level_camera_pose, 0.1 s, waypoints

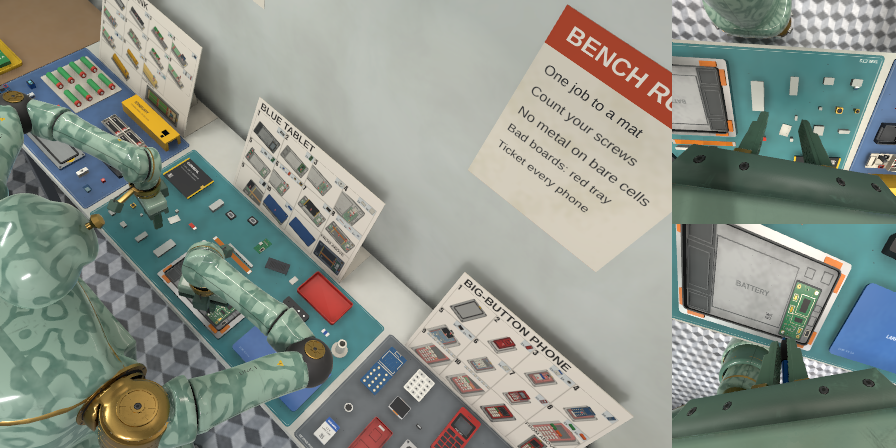R -116 1209 515, 0 100 0, 98 0 -20, 11. L -278 1197 740, 0 100 0, -59 0 81, 43. Base. Camera 1282, 13 84 53, 99 -15 0
R471802379500600500598500480011 L431799435500600500441500581043 B500500500

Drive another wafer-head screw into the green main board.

R471802379500600500600500509000
